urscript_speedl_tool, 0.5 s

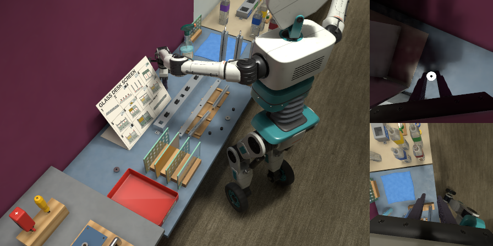R 518 990 1659, 0 100 0, 70 0 -71, 39. L -128 1368 1417, 0 100 0, -1 0 100, 29. Base. Camera 2108, -1 77 64, 100 1 0

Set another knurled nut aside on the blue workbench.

speedl(in_tool([0.000, 0.000, 0.000, 0.00, 0.00, 0.00]), a=5) # right
rq_move(178) # right
speedl(in_tool([-0.040, -0.009, -0.164, 0.00, 0.00, 0.00]), a=5) # left
rq_move(255) # left
set_base([0.000, 0.000, 0.000])
